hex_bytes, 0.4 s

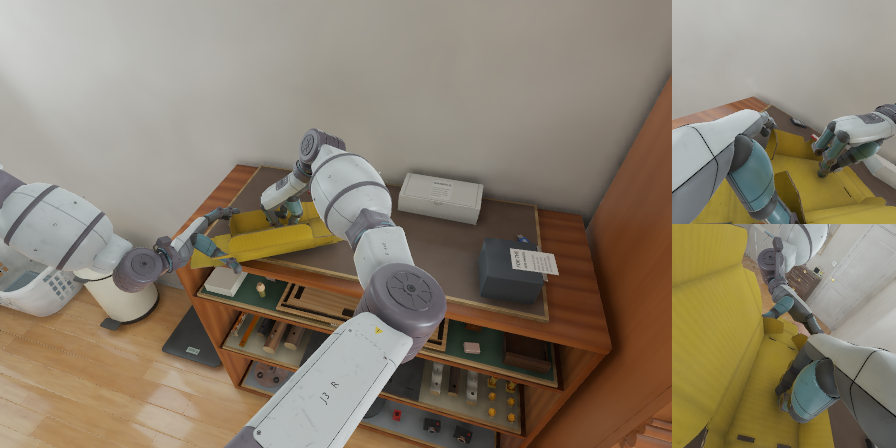R -167 681 731, 1 100 1, -100 1 -2, 0, tips 18 48 151, 28 61 154, 9 55 85. L -281 680 695, 86 46 22, 21 6 -97, 119, tips 21 40 136, 30 -153 137, 6 -154 138. Base. Camera 715, -3 68 74, 100 5 0

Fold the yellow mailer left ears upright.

800800800800800800FF48008008008008008008008008008028017FB8008008000008018307BF80081C8048018B0877800800800
